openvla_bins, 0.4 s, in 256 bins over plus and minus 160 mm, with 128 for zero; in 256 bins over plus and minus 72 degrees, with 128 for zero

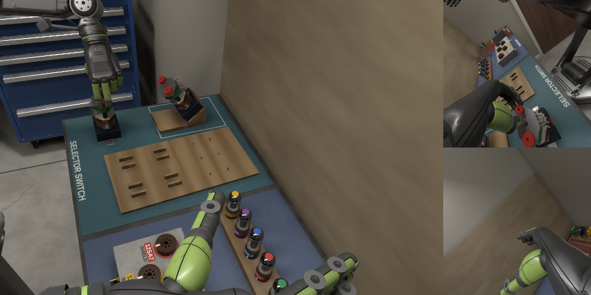R 43 71 291, 54 -43 72, 83 39 -39, 96, tips 15 -12 123, 21 106 124, 4 106 125, -13 107 122, -28 104 102. L -303 -122 901, -8 71 70, -41 -66 63, 14, tips 16 -33 124, 23 -62 125, 5 -61 125, -10 -43 56, -22 -42 51. Base. Camera 684, 9 -72 -69

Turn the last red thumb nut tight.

128 128 128 128 128 128 255 128 128 128 128 128 128 128 128 128 128 128 128 128 128 128 129 128 128 121 189 187 0 128 128 128 128 128 128 128 128 128 128 128 128 128 128 128 128 128 128
